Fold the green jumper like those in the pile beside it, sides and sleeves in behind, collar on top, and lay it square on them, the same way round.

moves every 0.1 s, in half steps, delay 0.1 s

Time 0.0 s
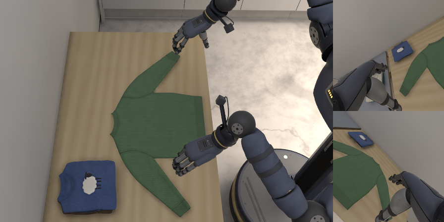C557 R533766491500600500403500475096t515488623i521606624m504606625r487607622l472604602e612671530 L530762374500600500597500525096t515512623i521394624m504394625r487393622l472396602e604747325

hold
B500500496
B500500484
B500500468
R501500504 L501498504 B500500454
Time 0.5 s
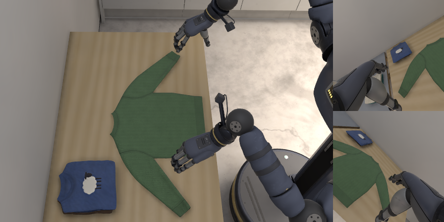C557 R536766497500600501402500479096t515488623i521606624m504606625r487607622l472604602e617671533 L528762380500600500598500521096t515512623i521394624m504394625r487393622l472396602e599747328

R502500506 L500498507 B500500443
R503500505 B500500435
L501500502 B500500430
B500500430
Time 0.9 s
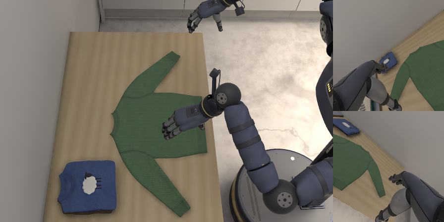C557 R553766523500600500400500499096t515488623i521606624m504606625r487607622l472604602e639671542 L522762410500600500600500502096t515512623i521394624m504394625r487393622l472396602e582747344

B500500433
B500500440
B500500449
B500500462
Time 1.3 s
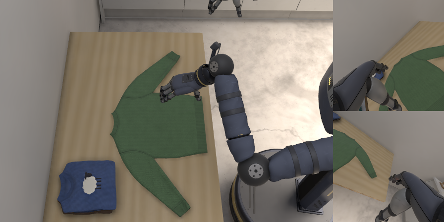C557 R573766543500600500401500517096t515488623i521606624m504606625r487607622l472604602e662671547 L522762438500600500599500483096t515512623i521394624m504394625r487393622l472396602e568747363

B500500476
R498500497 L498500494 B501500491
R495500496 B508500502
B520500508
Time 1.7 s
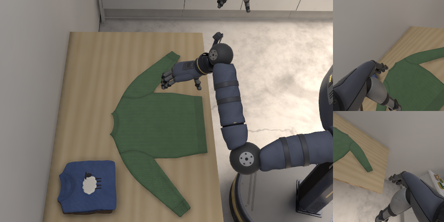C557 R578766547499600500402499521096t515488623i521606624m504606625r487607622l472604602e665671547 L522762444500600500598500479096t515512623i521394624m504394625r487393622l472396602e565747367

B533500511
B545501515
R491504501 B554501518
B559501518
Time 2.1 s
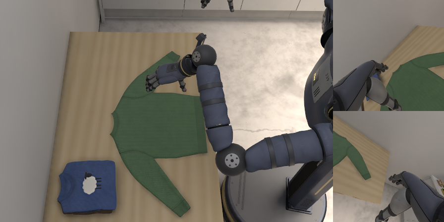C557 R554766547500600500401500517096t515488623i521606624m504606625r487607622l472604602e641671550 L503762441500600500599500483096t515512623i521394624m504394625r487393622l472396602e549747366

B561501517
B560501518
B556501517
B549501515
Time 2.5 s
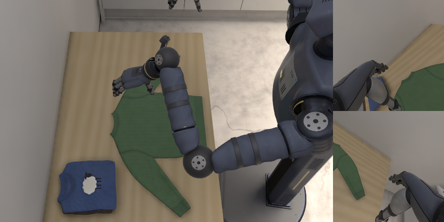C557 R521766545500600500401500512096t515488623i521606624m504606625r487607622l472604602e609671553 L476762437500600500599500489096t515512623i521394624m504394625r487393622l472396602e527747364

B539501512
B527500508
B514500503
hold
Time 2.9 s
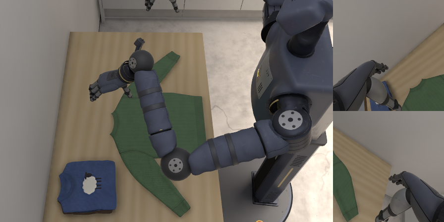C557 R505767543500600500400500509096t515488623i521606624m504606625r487607622l472604602e593671554 L463763434501600500600499491096t515512623i521394624m504394625r487393622l472396602e516747363

hold
hold
hold
hold
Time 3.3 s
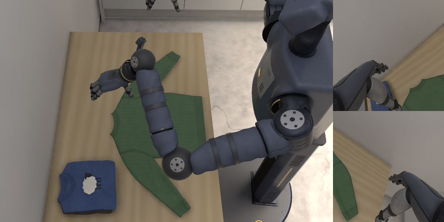C557 R506766543500600500400500509096t515488623i521606624m504606625r487607622l472604602e594671554 L464762434500600500600500491096t515512623i521394624m504394625r487393622l472396602e516747363

hold
hold
L504498499t500499500i500501500m500501500r500501500
L512502492500504500500t500491501i500509501m500509500r500509500l500507504
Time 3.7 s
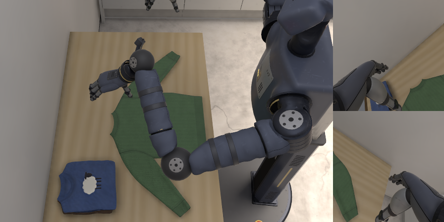C557 R506766543500600500400500509096t515488623i521606624m504606625r487607622l472604602e593671554 L464762434500600500600500491096t515512623i521395624m504394625r487393622l472396602e516747363

L518508483500510500500t500489501i500513501m500512500r500512500l500509505
L531514475500516500500t500485501i500514501m500512500r500512500l500509504
L545518466500522500500t500487500i500512500m500512500r500512500l501510504
L556522458500526500500t500488500i500511500m500512500r500512500l501508503
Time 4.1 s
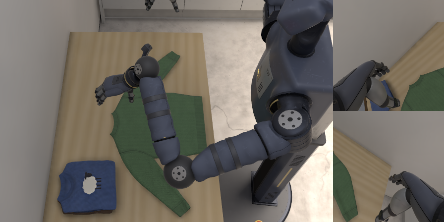C557 R506766543500600500400500509096t515488623i521606624m504606625r487607622l472604602e593671554 L471765429500600500598500480071t515496625i521411626m504408625r488408622l472407607e520750354

L561528455500528500500t500487500i500511500m500512500r500512500l500513502
L564532455500530500500t500487500i500512500m500512500r500512500l500513500
L563532458499532498500t500489500i500512500m500512500r500512500
L562534464501532497500t500491500i500506500m500511500r500511500l500509499
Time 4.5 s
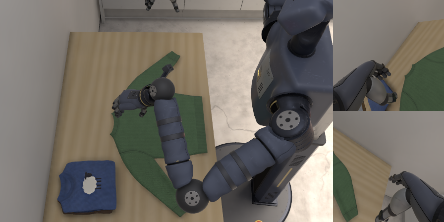C557 R506766543500600500400500509096t515488623i521606624m504606625r487607622l472604602e593671554 L484771419499600500591500458042t515481624i521426626m504424625r488423622l473422609e530755338

L563534468502532499500t500498500i500505500m500505500r500505500l500505500
L562536471500532500500t500498500m500503500r500503500l500504500
L561538476499532498500
L561540484499532498500t500493498i500505499m500503499l500501500e546496453
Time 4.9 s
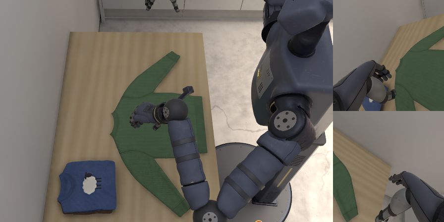C557 R506766543500600500400500509096t515488623i521606624m504606625r487607622l472604602e593671554 L498779413500600500578500437032t515477624i521430626m504430625r488430622l472427609e541757325

L560540489500530500500t500498500i500501500m500501500
L559542495502530499500i500499500
L561544498501532497500
L562548500500532500500i500499500
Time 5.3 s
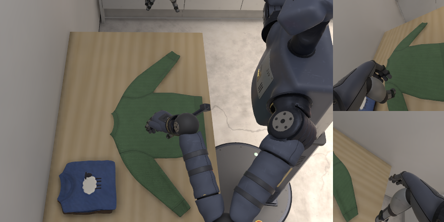C557 R506766543500600500400500509096t515488623i521606624m504606625r487607622l472604602e593671554 L512789412500600500561500421030t515475624i521431625m504431625r488430622l472428609e551757318

L562550503500532500500
L560552504500532500500
L560554504500530500500
L560556504500530500500
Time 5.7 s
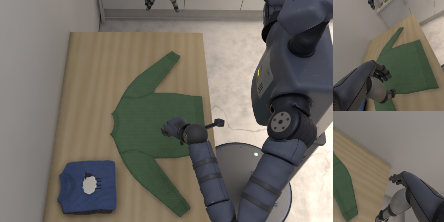C557 R506766543500600500400500509096t515488623i521606624m504606625r487607622l472604602e593671554 L525800413499600500540500408030t515476624i521431625m504431625r488430622l472428609e558759314

L561558505499532498500
L559560506499532498500
L556560509502530499500
L549554509502526499500
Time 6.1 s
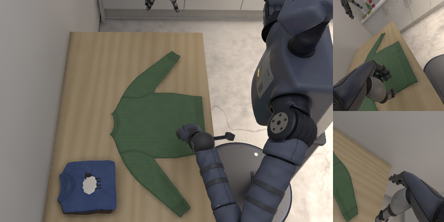C557 R506766543500600500400500509096t515488623i521606624m504606625r487607622l472604602e593671554 L538813414500600500517500401030t515476624i521431625m504431625r488430622l472428609e562762314

L542546509500522500500
L532536508500518500500
L520526506500512500500
L511512502500506500500
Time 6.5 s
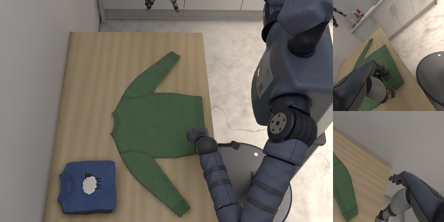C557 R506766543500600500400500509096t515488623i521606624m504606625r487607622l472604602e593671554 L545822416500600500504500400030t515476624i521431625m504431625r488430622l472428609e563765315

hold
L500500500
L500500500
hold
R501500502
R502500506
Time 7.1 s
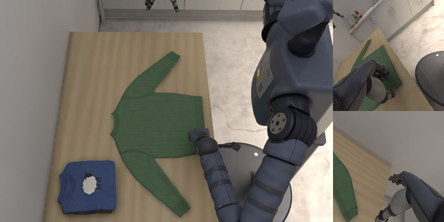C557 R506766543500600500400500509096t515488623i521606624m504606625r487607622l472604602e593671554 L546822416500600500503500400030t515476624i521431625m504431625r488430622l472428609e563765315

R500500512499502503500e509512511
R499502517e517520518
R501504523498502504500e519524521
R503506529498504504500e521528525
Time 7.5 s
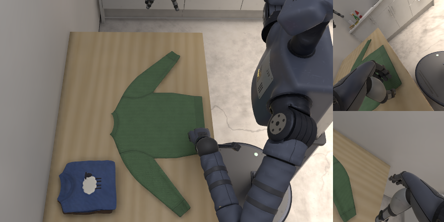C557 R506767547498600499401498510096t515488623i521606624m504606625r487607622l472604602e596674557 L546822416500600500503500400030t515476624i521431625m504431625r488430622l472428609e563766315

R503508534498504504500e526536528
R503512534498504504500e528546532
R504518536495504503500e529554533
R501524535495504503500e529562533
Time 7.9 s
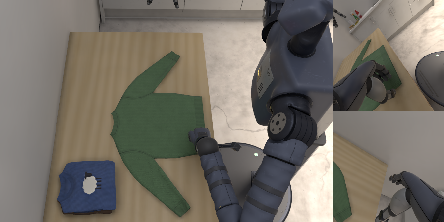C557 R506769554495600497401495513096t515488623i521606624m504606625r487607622l472604602e602684564 L546822416500600500503500400030t515476624i521431625m504431625r488430622l472428609e563765315

R502532532495502503500e526570533
R500538526493502504500e525578531
R500546519492500503500e521586529
R497554509491498501500e512596526
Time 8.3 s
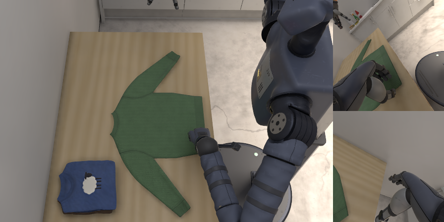C557 R506778560492599492401493515096t515488623i521606624m504606625r487607622l472604602e608701571 L546822416500600500503500400030t515476624i521431625m504431625r488430622l472428609e563765315

R492562498491494501500e506598520
R485568484490492499500e497604514
R477570469490490499500e486610507
R471570452490486499500e476610499
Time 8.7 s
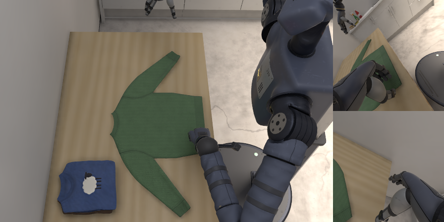C557 R503792556493598483401495509096t515488623i521606624m504606625r487607622l472604602e607724574 L546822416500600500503500400030t515476624i521431625m504431625r488430622l472428609e563766315

R467570435490480499500e463606491
R457566416489476502500e452606481
R454562401489474502500e444604473
R450554387491470501500e435596464
